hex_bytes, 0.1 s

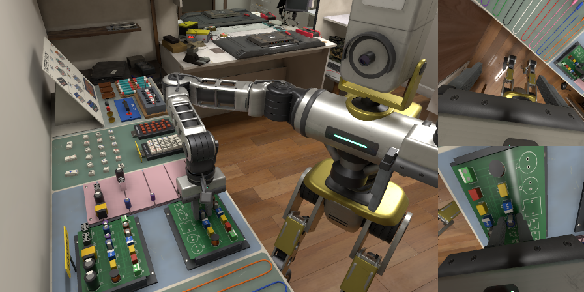R -43 606 568, 0 100 0, -92 0 -40, 23. L 265 313 274, 0 100 0, -75 0 66, 110. Base. Camera 639, 0 57 82, 100 0 0

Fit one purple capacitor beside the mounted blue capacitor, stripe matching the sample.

7EE8077B5800800800BBB800800800800800800000800800800
